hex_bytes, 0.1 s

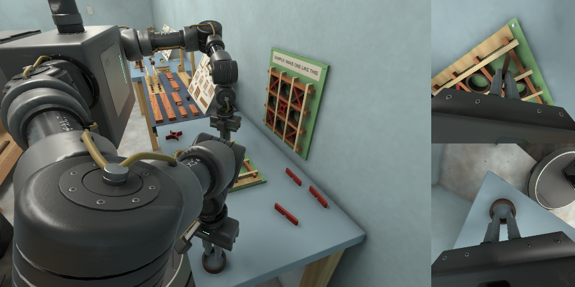R -22 516 306, 0 100 0, -90 0 44, 15. L 24 506 767, 0 100 0, 90 0 -44, 7. Base. Camera 563, -2 55 83, 100 3 0

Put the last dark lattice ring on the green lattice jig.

803803855800800800DD77FA7FD82D800800800FFE800800800
